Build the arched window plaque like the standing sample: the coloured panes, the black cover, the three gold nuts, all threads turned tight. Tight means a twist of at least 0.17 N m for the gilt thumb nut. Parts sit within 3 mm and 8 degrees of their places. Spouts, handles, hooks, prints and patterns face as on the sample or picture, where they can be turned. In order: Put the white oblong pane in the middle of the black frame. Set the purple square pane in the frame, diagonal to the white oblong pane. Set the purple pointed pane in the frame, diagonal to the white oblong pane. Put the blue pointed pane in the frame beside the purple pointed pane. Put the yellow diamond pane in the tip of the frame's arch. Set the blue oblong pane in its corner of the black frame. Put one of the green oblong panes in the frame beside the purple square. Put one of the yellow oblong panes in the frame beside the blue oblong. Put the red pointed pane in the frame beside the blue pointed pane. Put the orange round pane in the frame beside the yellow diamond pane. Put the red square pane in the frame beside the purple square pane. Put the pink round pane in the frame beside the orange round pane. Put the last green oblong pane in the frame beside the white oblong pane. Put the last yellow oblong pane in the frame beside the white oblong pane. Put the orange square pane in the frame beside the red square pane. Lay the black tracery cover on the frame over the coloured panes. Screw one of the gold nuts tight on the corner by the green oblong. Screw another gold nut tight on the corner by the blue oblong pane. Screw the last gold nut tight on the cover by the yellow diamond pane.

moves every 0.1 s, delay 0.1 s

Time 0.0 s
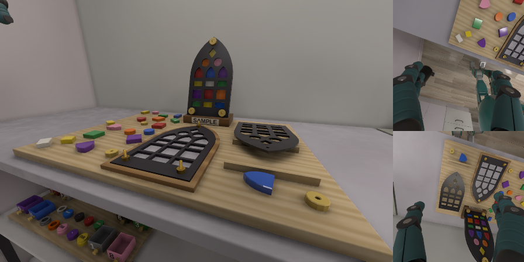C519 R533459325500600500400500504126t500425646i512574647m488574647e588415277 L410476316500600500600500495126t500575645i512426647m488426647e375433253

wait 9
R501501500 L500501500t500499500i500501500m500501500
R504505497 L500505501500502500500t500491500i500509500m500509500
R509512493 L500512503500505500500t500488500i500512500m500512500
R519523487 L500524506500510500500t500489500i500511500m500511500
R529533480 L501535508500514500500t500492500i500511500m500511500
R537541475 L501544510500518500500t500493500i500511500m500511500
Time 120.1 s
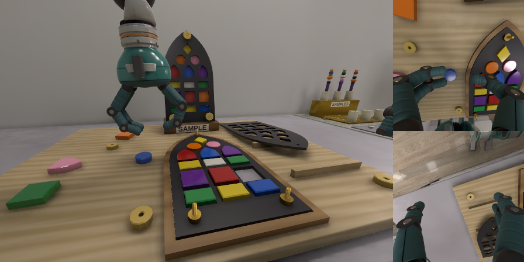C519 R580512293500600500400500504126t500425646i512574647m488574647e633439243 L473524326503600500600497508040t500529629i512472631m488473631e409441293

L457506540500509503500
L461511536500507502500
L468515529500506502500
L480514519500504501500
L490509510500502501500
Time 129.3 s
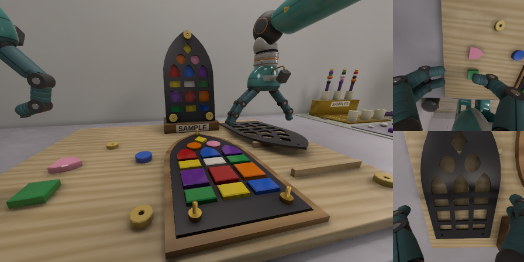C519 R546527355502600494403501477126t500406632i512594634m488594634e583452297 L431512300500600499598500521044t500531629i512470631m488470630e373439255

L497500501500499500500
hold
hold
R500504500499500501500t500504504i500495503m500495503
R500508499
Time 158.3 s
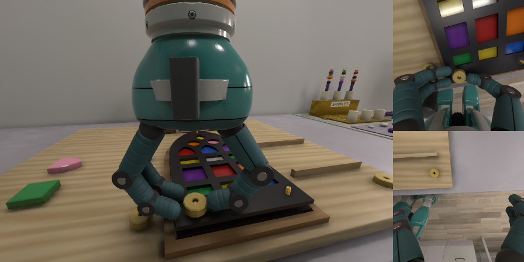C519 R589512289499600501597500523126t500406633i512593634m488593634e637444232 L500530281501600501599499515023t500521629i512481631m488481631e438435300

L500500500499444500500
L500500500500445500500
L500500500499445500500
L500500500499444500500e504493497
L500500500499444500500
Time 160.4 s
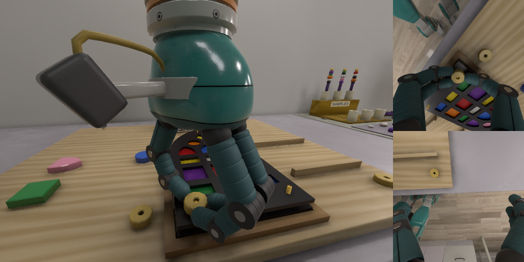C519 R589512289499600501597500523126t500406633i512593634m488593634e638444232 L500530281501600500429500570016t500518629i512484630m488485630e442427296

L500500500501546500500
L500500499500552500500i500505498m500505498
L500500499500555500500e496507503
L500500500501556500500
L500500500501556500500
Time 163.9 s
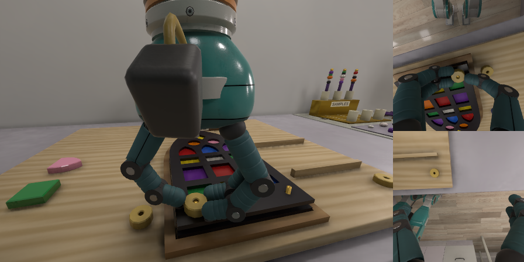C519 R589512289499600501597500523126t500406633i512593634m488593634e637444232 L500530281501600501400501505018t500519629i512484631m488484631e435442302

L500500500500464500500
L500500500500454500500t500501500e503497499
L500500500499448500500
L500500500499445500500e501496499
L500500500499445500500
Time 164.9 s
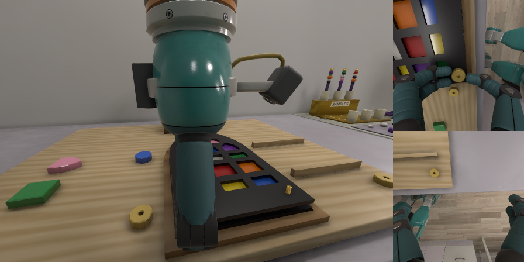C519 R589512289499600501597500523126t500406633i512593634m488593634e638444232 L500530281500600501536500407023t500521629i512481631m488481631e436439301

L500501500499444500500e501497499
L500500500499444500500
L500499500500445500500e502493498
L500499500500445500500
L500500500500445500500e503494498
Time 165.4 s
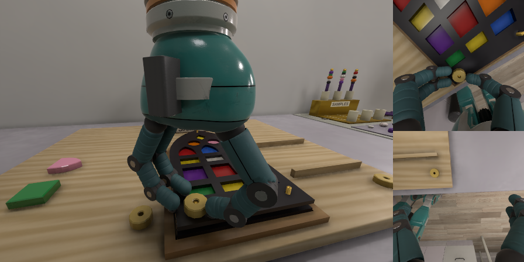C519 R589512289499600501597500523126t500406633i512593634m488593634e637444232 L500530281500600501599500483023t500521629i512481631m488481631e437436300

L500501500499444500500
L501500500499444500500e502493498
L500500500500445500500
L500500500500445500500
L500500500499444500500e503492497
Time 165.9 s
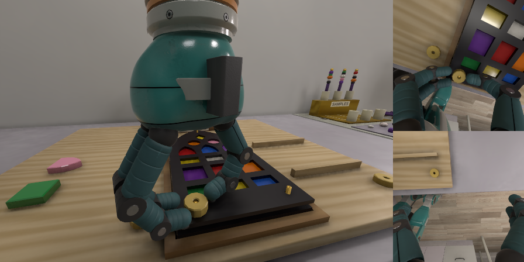C519 R589512289499600501597500523126t500406633i512593634m488593634e637444232 L500530281500600501572499569023t500521629i512481631m488481631e439433299

L500500500499444500500
L500500500500445500500
L500500500500445500500
L500500500499445500500e503493497
L500500500499445500500
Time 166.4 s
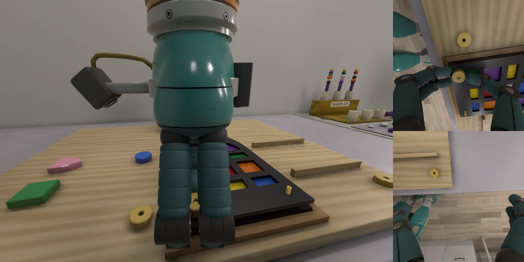C519 R589512289499600501597500523126t500406633i512593634m488593634e638444232 L501530281500600500468500595023t500521629i512481631m488481631e441430298

L500500500499444500500
L500500500500448500500e505491496
L500500500500468500500
L500500500500488500500
hold
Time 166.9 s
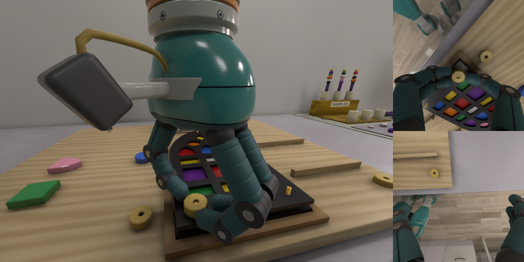C519 R589512289499600501597500523126t500406633i512593634m488593634e637444232 L500530281500600501419500559023t500521629i512481631m488481631e443427296

hold
L500501500t500495500i500504500m500505499
L500502500t500494500i500505500m500506499
Li500505500
Lt500501500i500505500m500501500
L500501500500502500500t500494496i500505497m500506497
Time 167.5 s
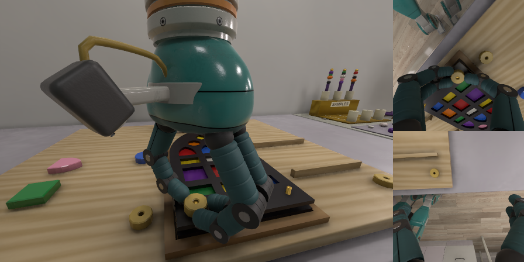C519 R589512289499600501597500523126t500406633i512593634m488593634e638444232 L500530282500600501419500559017t500518630i512485631m488484631e443427296

L500501500500506500500t500487492i500510494m500511494
L500500500500519500500t500484490i500512492m500513492
L500500500500533500500m500513493
L500500500500540500500t500484491i500514492m500515493e497504502
L500500500501542500500t500483491
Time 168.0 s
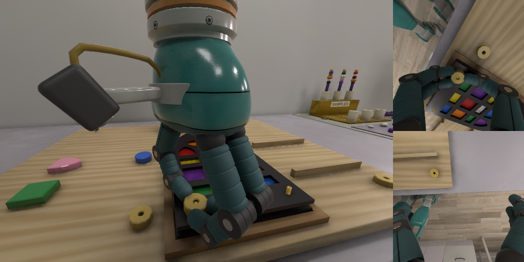C519 R589512289499600501597500523126t500406633i512593634m488593634e638444232 L500530282501600500452500588015t500517629i512485631m488485630e442429297

L500500499501543500500t500483490m500515492
L500500499500541500500t500482489i500515491m500516491
L500500500500526500500i500516490
Lm500517491
hold
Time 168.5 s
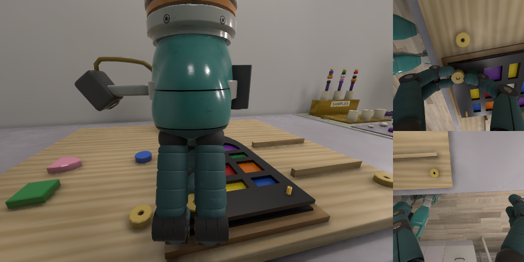C519 R589512289499600501597500523126t500406633i512593634m488593634e638444232 L501530281501600500504500600015t500517629i512485631m488484631e440431298

hold
L500500500501522500500e500499500
L500500500501544500500
L500500500501552500500
L500500500501548500500e497504502
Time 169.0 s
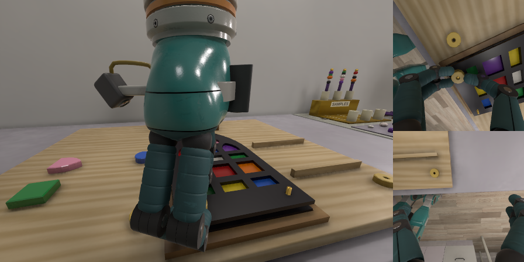C519 R589512289499600501597500523126t500406633i512593634m488593634e637444232 L500530281501600500553499585015t500517629i512485631m488484631e439433299

L500500500501531500500
hold
hold
L500500500500500500500
hold
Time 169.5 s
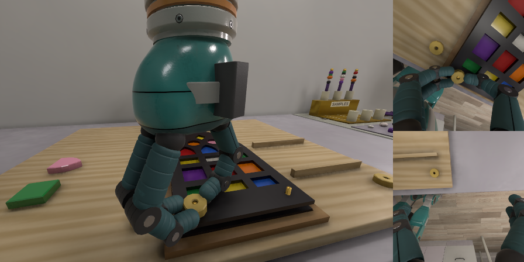C519 R589512289499600501597500523126t500406633i512593634m488593634e637444232 L501530281501600500574499567015t500517629i512485631m488485631e439434299

hold
L500500500501522500500
L500500500501544500500e499503501
L500500500501552500500
L500500500501548500500
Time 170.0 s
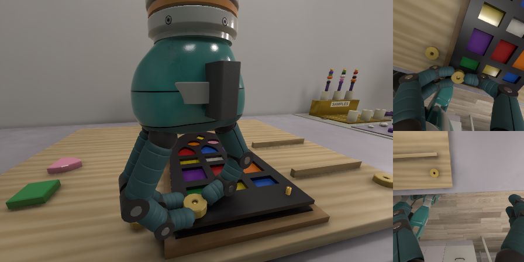C519 R589512289499600501597500523126t500406633i512593634m488593634e637444232 L501530281500600500597500522015t500517629i512485631m488484631e439435300

L499500501500530500500
L499500501500511500500
hold
L500500500
L500500500500504499500
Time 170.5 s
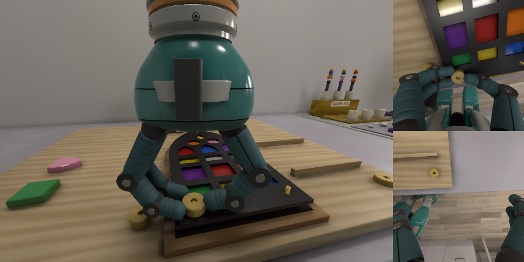C519 R589512289499600501597500523126t500406633i512593634m488593634e637444232 L500530281500600500600500496015t500517629i512485631m488485631e438436300

L500500500500522499500e498500500
L500500500501541499500
L500500500501550500500
L500500500501549500500e498502501
L500500500500531500500
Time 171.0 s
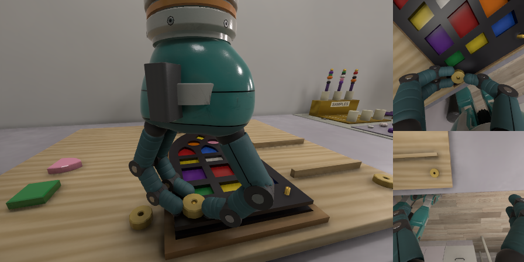C519 R589512289499600501597500523126t500406633i512593634m488593634e638444232 L500530281500600501580500440015t500517629i512485631m488485631e437438301

L500500500500511500500
hold
hold
L500500501500522499500
L500500501500544499500
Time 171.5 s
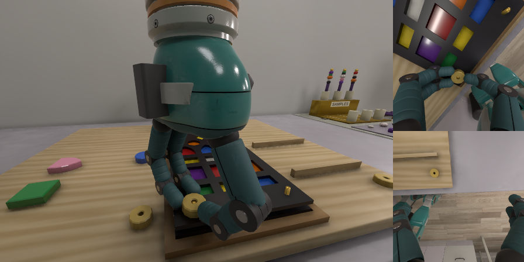C519 R589512289499600501597500523126t500406633i512593634m488593634e637444232 L500530281500600501557500418015t500517629i512485631m488485631e437438301

L500500501501551500500e498503501
L500500501501548500500
L501500501500531500500
hold
hold
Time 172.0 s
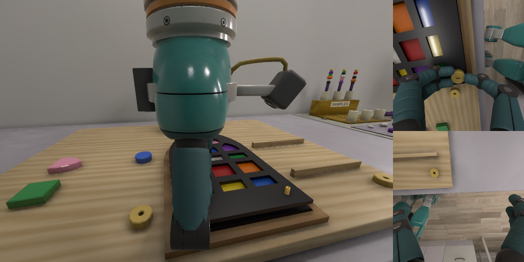C519 R589512289499600501597500523126t500406633i512593634m488593634e638444232 L500530281500600500496500400015t500517629i512485631m488485631e436440301

Lt500482489i500516488m500517490
L500500501500503500500
L500500501500522500500e499499500
L500500501501541499500
L500500501501550499500
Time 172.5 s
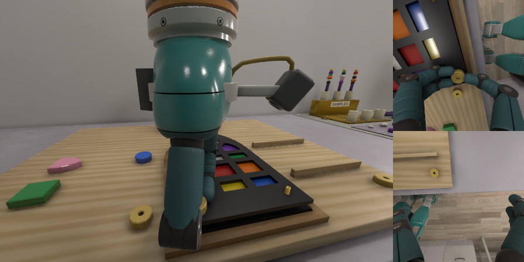C519 R589512289499600501597500523126t500406633i512593634m488593634e637444232 L500530281500600501473501404015t500517629i512485631m488485631e436440301

L500500501500549500500e498503501
L501499501500531500500
L501499501500511500500
hold
hold
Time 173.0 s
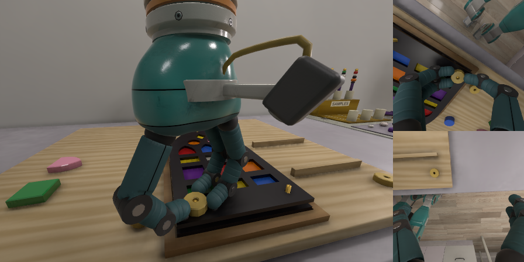C519 R589512289499600501597500523126t500406633i512593634m488593634e637444232 L500530281500600500426501433015t500517629i512485631m488485631e436441302

L500500501500521500500
L500499501501543500500e500501500
L500499501501552500500
L500500501500549500500
L500500500500531500500t500483490i500517488
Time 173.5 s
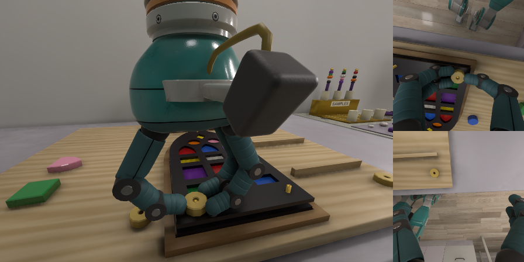C519 R589511289499600501597500523126t500406633i512593634m488593634e638444232 L500530281500600501400500495015t500517629i512485631m488485631e435442302

hold
L501499500500502500500
hold
hold
L500498500t500487493i500513491m500513493
Lt500495498i500505497m500505498
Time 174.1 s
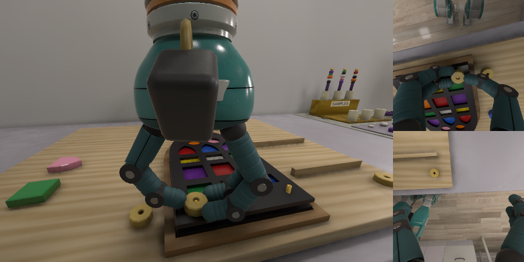C519 R589511289499600501597500523126t500406633i512593634m488593634e638444232 L500530281500600501400500505015t500517629i512485631m488485631e435443302

L500498500t500501500i500499500m500499500
Lt500502500i500498500m500498500
L500498500500498500500t500504500i500497500m500496500
L500499500500494500500i500497500
L500500500499481500500i500497500m500497500e501497499
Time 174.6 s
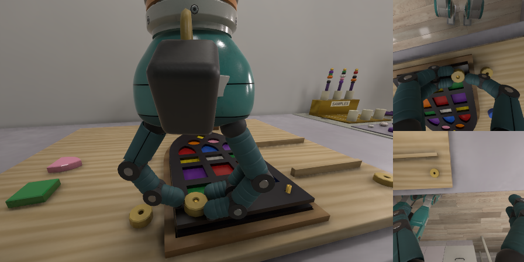C519 R589512289499600501597500523126t500406633i512593634m488593634e638444232 L500529281500600501400500501022t500521629i512482632m488481631e435442302

L500501500499467500500t500500499
L500500500500456500500t500499500i500499499
L500501500500449500500e502495499
L500500500499447500500
L500500500499446500500
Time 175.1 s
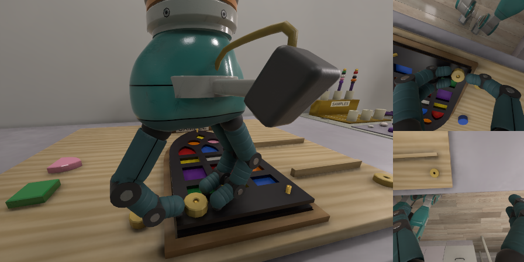C519 R589512289499600501597500523126t500406633i512593634m488593634e637444232 L500530281500600501431501428023t500521629i512481631m488480631e436440301

L500500500499445500500e502495499
L500500500500446500500
L500500500500446500500
L500501499499446500500e500495499
L500500500499446500500
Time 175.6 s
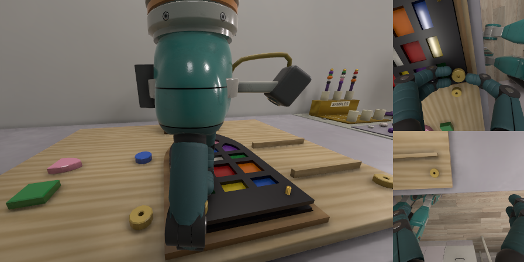C519 R589512289499600501597500523126t500406633i512593634m488593634e637444232 L500530281500600500525500403023t500520629i512480631m488480631e437438301

L500499500500446500500
L500500500500446500500e502493498
L500500500500446500500
L500500500499446500500
L500500500499445500500e502495498
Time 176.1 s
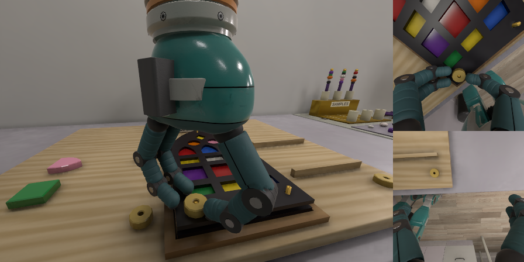C519 R589512289499600501597500523126t500406633i512593634m488593634e637444232 L500530281500600501592500460023t500520629i512480631m488480631e438436300

L500500501500445500500
L500500500500446500500
L500500500499446500500e504493497
L500500500499446500500
L500500500500446500500
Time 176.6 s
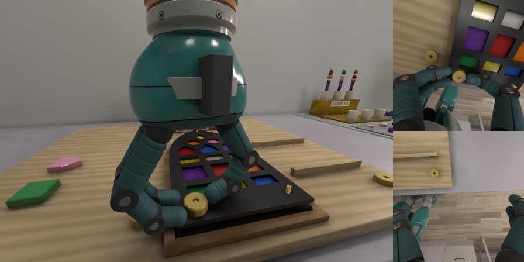C519 R589512289499600501597500523126t500406633i512593634m488593634e638444232 L501530282500600500576499565023t500521629i512480631m488480631e439432299

L500500500500446500500
L500500500499446500500e503493497
L500500500499446500500
L500500500500446500500
L500500500500446500500e505491496
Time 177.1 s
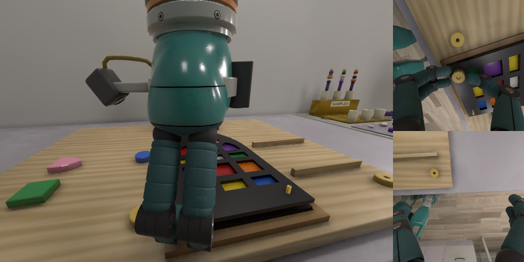C519 R589512289499600501597500523126t500406633i512593634m488593634e637444232 L501529282500600501485499599023t500521629i512480631m488480631e441429297

L500500500499446500500
L500500500499449500500
L500500500500468500500
L500500500500489500500
hold
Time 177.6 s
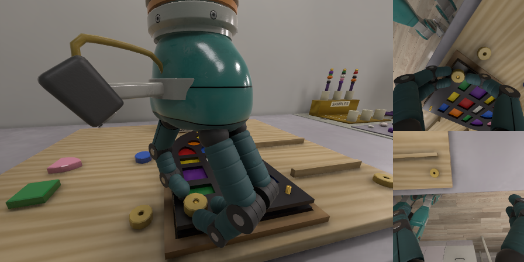C519 R589512289499600501597500523126t500406633i512593634m488593634e637444232 L500530282500600501426500567023t500520629i512480631m488480631e443426296

hold
L500501499t500495500i500505500m500506499
L500502499
Lt500501500i500505500
Lt500502500i500505500m500501500
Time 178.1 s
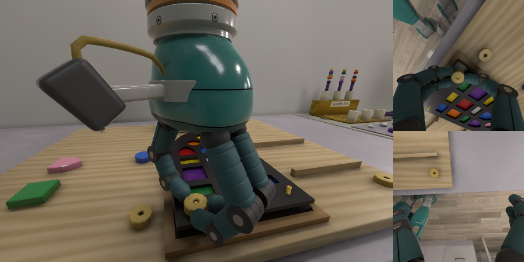C519 R589512289499600501597500523126t500406633i512593634m488593634e638444232 L500530281500600501426500567017t500518630i512485631m488484631e443427296

L500501500500502500500t500501500i500501500
L500501500500505500500t500492496i500505497m500506497
L500500500500514500500t500485492i500509494m500511494
L500500500500522500500e498501501
L500500500500525500500t500486493i500511494m500511495
